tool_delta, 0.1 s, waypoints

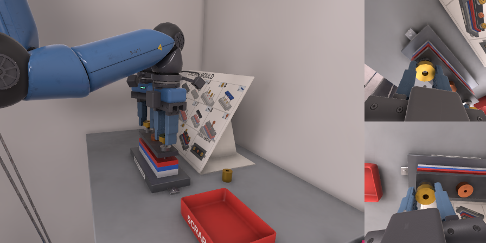R -36 180 527, -1 100 0, -62 -1 79, 35. L -99 183 670, -1 100 0, 87 1 -50, 33. Base. Camera 1159, 1 26 97, 100 -3 0

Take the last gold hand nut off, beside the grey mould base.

R497498500500500501491 L502503498499500476492 B500500500
